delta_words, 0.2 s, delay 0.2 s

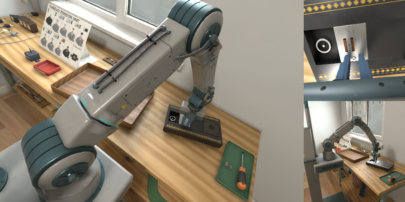R 286 598 490, 0 100 0, 96 0 -27, 16. Base. Camera 662, 13 69 71, 98 -18 0

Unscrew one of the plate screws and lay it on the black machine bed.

R right 0 ccw 1 close 16 B500500500
